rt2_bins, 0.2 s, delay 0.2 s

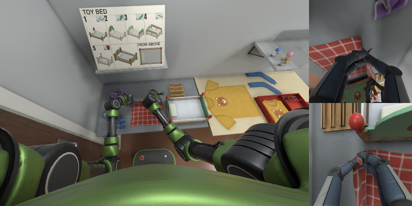R 568 -70 83, 24 -40 -88, -97 -13 -20, 0, tips 0 -8 145, 12 4 147, -12 4 147. L 536 156 86, 20 -30 -93, 93 -24 28, 0, tips 0 19 143, 12 7 143, -12 7 143. Base. Camera 98 -3 894, 47 -3 -88, -6 -100 0

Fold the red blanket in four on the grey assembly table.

0 111 128 131 129 116 131 254 128 128 128 128 128 128 128 128 128 115 128 128 122 117 131 255 128 128 128 128 128 128 128 128 128 128 128 128
